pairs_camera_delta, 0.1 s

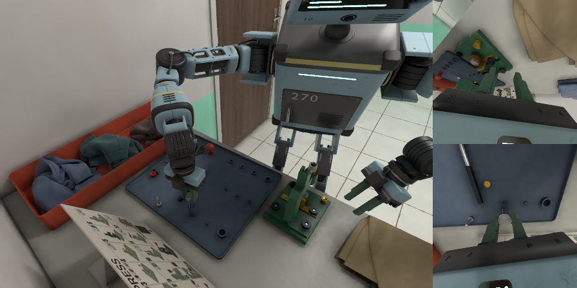R -85 161 744, 5 77 64, 88 27 -39, 27. L 387 168 672, -53 68 51, 7 64 -77, 40. Base. Camera 701, -5 -77 -64

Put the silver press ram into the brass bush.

R: position x=+0 y=-8 z=-6 grip=-27 | L: position x=+0 y=+0 z=+0 | base forward=+0 left=+0 turn_left=+0.0
